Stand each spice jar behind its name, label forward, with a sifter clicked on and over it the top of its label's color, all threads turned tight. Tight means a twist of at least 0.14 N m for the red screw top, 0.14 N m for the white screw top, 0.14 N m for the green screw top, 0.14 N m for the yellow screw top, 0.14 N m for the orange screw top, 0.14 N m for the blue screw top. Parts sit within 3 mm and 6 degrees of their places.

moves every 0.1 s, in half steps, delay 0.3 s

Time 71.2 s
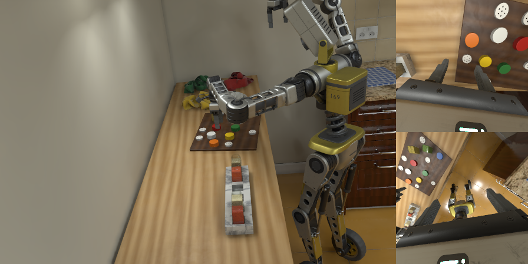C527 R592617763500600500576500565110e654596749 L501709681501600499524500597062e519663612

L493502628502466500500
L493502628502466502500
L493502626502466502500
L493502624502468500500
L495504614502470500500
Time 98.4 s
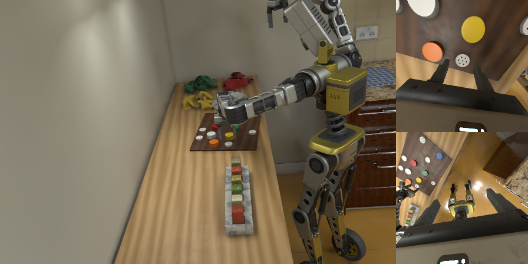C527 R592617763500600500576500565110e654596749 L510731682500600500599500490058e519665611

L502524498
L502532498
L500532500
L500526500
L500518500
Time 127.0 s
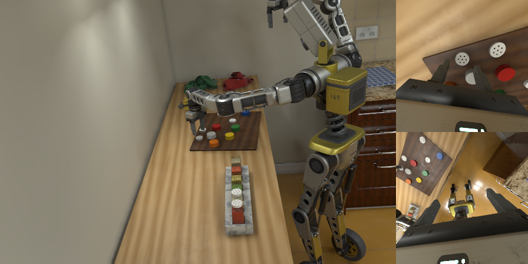C527 R592617763500600500576500565110e654596748 L473731708501600500566500575056e511670647

L498512498
L498526498
L498534498
L500532498
L500526500
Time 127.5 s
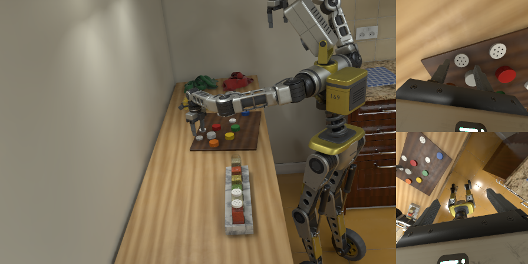C527 R592617763500600500576500565110e654596748 L473733708500600500566500575056e511671647

L500518500
L500512500
L500506500
hold
L500500500500500500460
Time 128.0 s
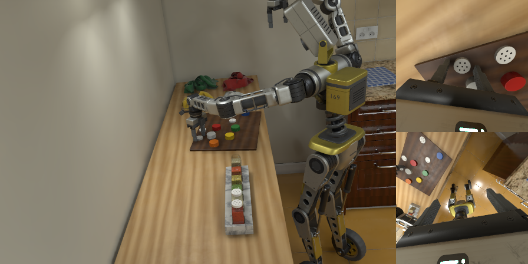C527 R592617763500600500576500565110e654596749 L473740708500600500566500575056e512674648

L500500500500498500460
L500500500500498500460
L500500500500500500490
L500500500500502500490
L500500500500500500490
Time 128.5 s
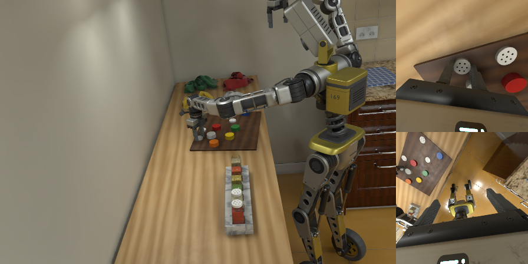C527 R592617763500600500576500565110e654596749 L473740708500600500565500576037e512674648

hold
hold
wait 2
L500476498
L501452494
L505444478
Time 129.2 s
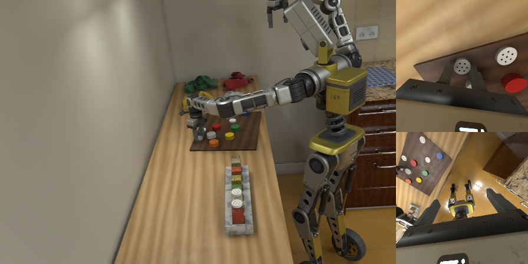C527 R592617763500600500576500565110e654596748 L473740708500600500565500576037e512674648

L512450457
L520458428
L525466403
L529470387
L530470381
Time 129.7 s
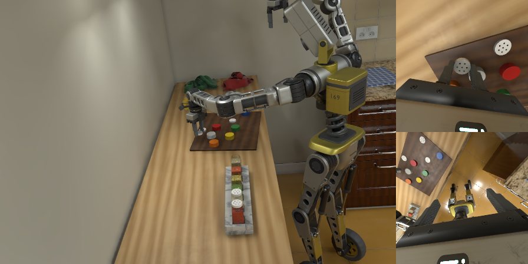C527 R592617763500600500576500565110e654596749 L474730703500600500565500576037e511670641

L530470381
L532470381
L532470381
L530470381
L530470381e574484417
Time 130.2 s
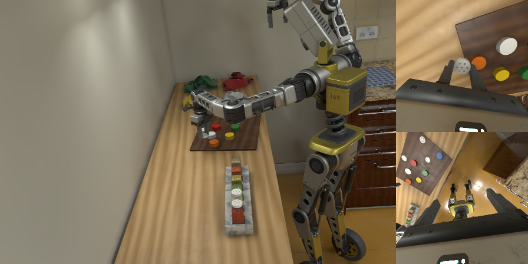C527 R592617763500600500576500565110e654596749 L482721673500600501565500576037e519664611

L530470381e581492424
L530470381
L530472381
L532478381
L532486381e584494461
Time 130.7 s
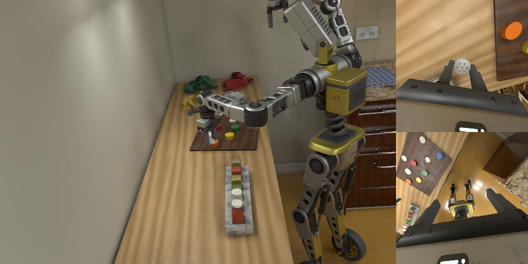C527 R592617763500600500576500565110e654596748 L490712641500600501565500576037e539659587

L531494379e581500469
L531498377e580500475
L531500377e573496482
L531500379e566498487
L530500381e556502491
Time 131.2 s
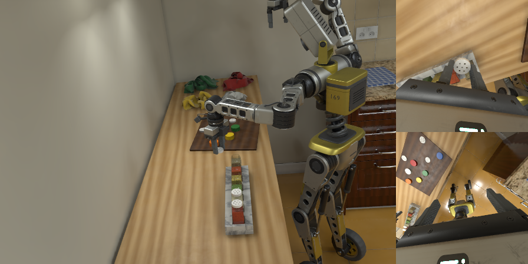C527 R592617763500600500576500565110e654596748 L499707608500600501565499576037e562657574

L530500385e547504494
L526502401
L521506420
L514514443
L509516463
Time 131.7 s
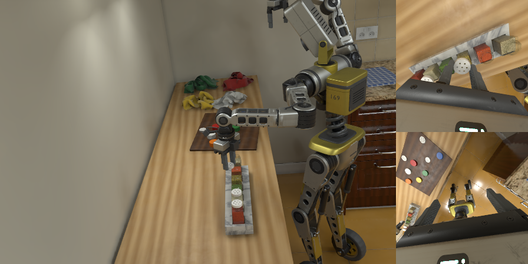C527 R592617763500600500576500565110e654596748 L507707576500600501565499576037e579657571

L504512482
hold
hold
hold
hold
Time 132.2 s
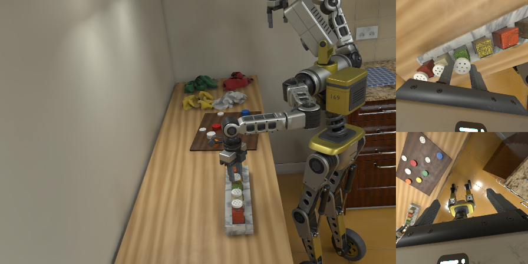C527 R592617763500600500576500565110e654596748 L511710561500600500565500576037e582658571

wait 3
L498502502
L498506502
L498508502
L500510502
L500512502
L500510500
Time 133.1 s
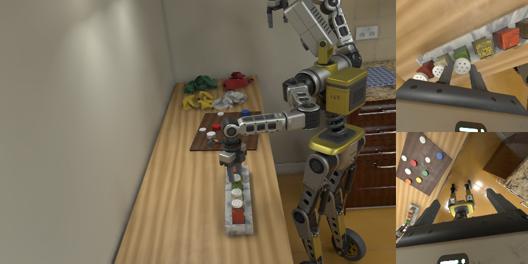C527 R592617763500600500576500565110e654596748 L510711562500600500565500576037e582658571

L500510500
L500510500
L500510500
L500510500
L500512500e500510500
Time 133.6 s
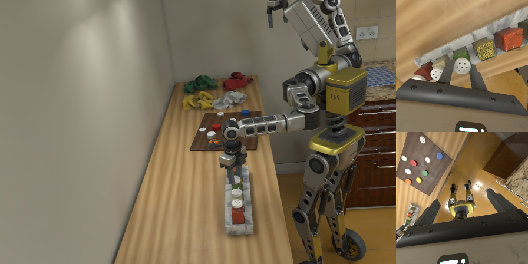C527 R592617763500600500576500565110e654596748 L510714562500600500565500576037e582659571

L498502500
L500498500
L500498500
hold
L500500500
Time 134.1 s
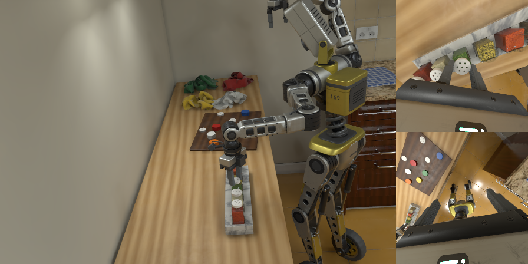C527 R592617763500600500576500565110e654597748 L510715562500600500565500576037e582660571

hold
hold
L500496500
L500490500
L500486500
L500484500
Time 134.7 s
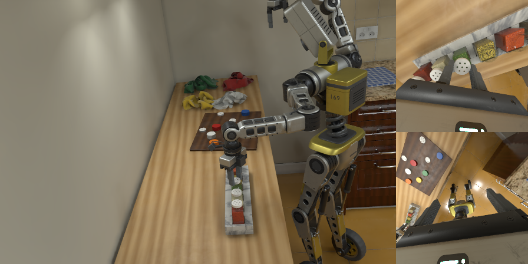C527 R592617763500600500576500565110e654596748 L510715562500600500565500576037e582660571

L500488500
hold
hold
hold
L502502498503500506500
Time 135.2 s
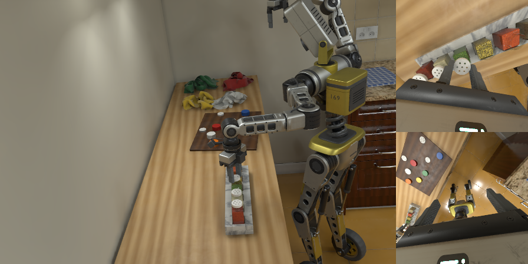C527 R592617763500600500576500565110e654596748 L510711562500600500565500576037e582658571

L502504498509500511500
L502504498513500512500
L500504500511500512500
hold
L500500500502500502500
hold
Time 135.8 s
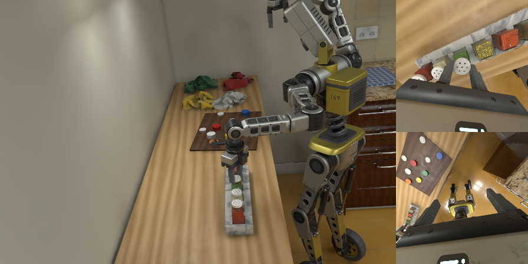C527 R592617763500600500576500565110e654596748 L511712562494600506565500576037e585661571

hold
L500502500
L500506500
L498510500
L498512500
L500512500
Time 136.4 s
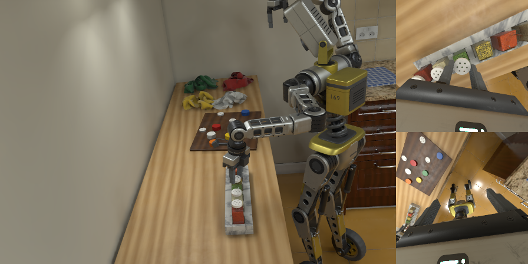C527 R592617763500600500576500565110e654596748 L511712562491599508565500576037e587662571

L500510500
L500510500
L500512500
L500510500
L500500500
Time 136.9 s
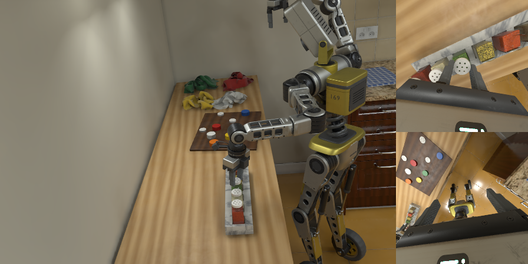C527 R592617763500600500576500565110e654596748 L511715562491599508565500576037e587663571

hold
hold
hold
hold
hold
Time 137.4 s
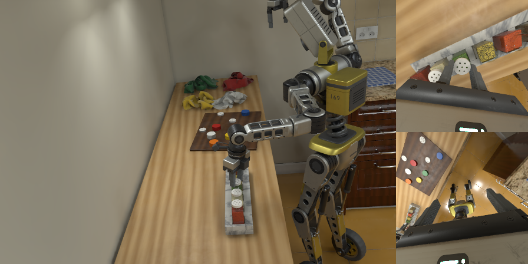C527 R592617763500600500576500565110e654596748 L511716562491599508565500576037e587663571

L500506500
L500512500
L500516500
L500522500
L500524500
L500526498
L498526500
hold
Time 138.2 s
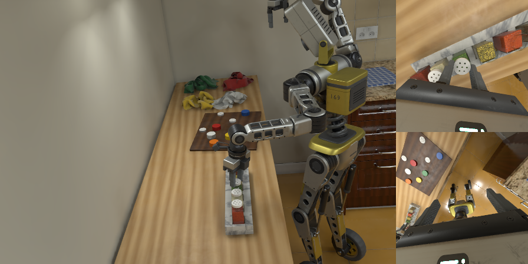C527 R593617763500600500576500565110e654596748 L511716562490599508565501576037e587663571

hold
L498514500
L500504500500502498515
L500502500
hold
L500498500
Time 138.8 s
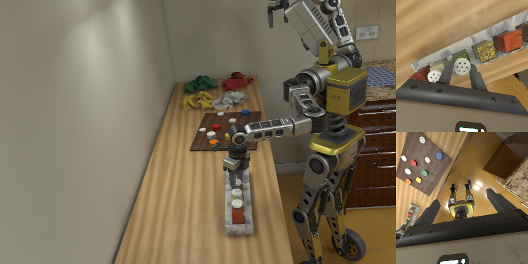C527 R593617763500600500576500565110e654597748 L511716562490599508565500576037e587663571

L500496500498500500500
L502476500491500491500
L503458506484500482504
L496460530488500486500e475468503
Re500500500 L488472555e484488502
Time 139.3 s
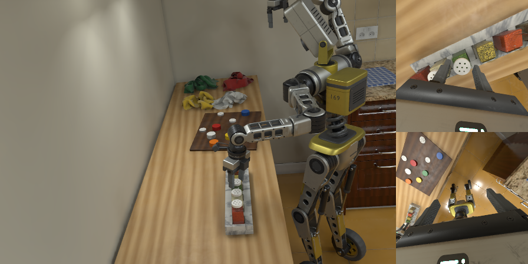C527 R592617763500600500576500565110e654597748 L511716562491599508566500575052e587663571

L482484584e480494501
L479494608e471494502
L475500622e457500504
L475502626e447500507
L475502628e438502510
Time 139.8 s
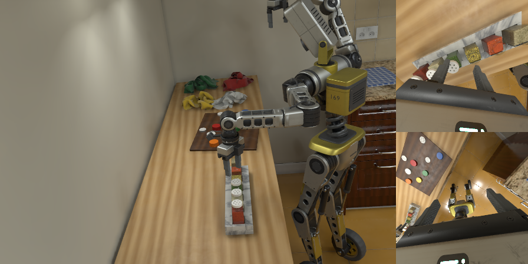C527 R592616763500600500576500565110e654597748 L509708573500600500566500575056e581656571

L475500628e429502515
L475500628e418502523
L475502628e413502531
L475510626e408508540
L475516626e407514548
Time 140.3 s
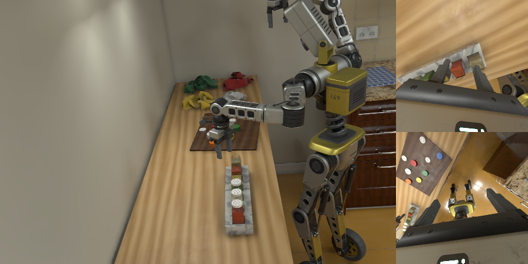C527 R592617763500600500576500565110e654596748 L502708607500600500566500575056e566656573

L475520626
L475522624
L475524624
L475524626
L475524626
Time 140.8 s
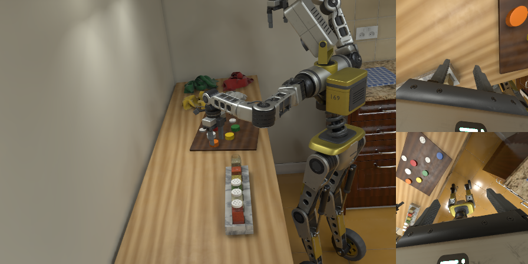C527 R592617763500600500576500565110e654596748 L495711642500600500566500575056e541658586

L475524626
L475524626
L477524626e454518617
L475524626
L473520625
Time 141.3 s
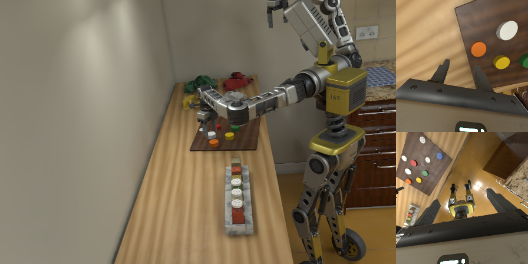C527 R592617763500600500576500565110e654596748 L489717676500600500566500576056e519665611

L475522622
L476522618
L478522602
L480522584
L484520558
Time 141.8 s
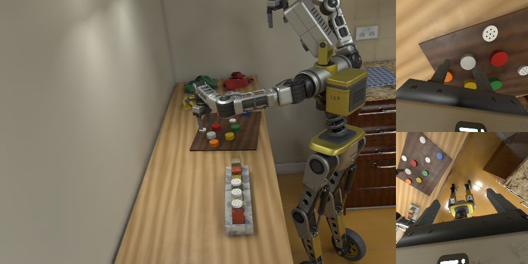C527 R592617763500600500576500565110e653597748 L482724710501600500566500576056e511670644

L489520535
L494512515
hold
L498500500
L498500500
